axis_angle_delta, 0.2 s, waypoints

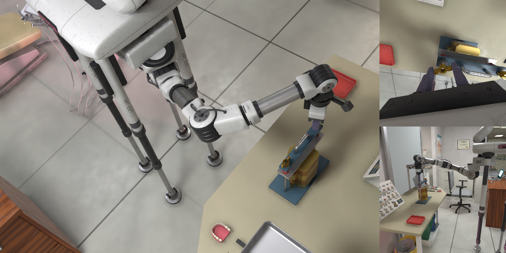R 763 226 1067, 0 -1 -100, 51 -86 0, 43. Base. Camera 1197 -423 2298, -50 23 -84, 65 74 -18

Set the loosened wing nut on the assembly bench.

position: -1.4 -0.1 0.1; rotation: 0.00 0.00 -1.00 7.5; gripper: 3.0
base: 0.0 0.0 0.0
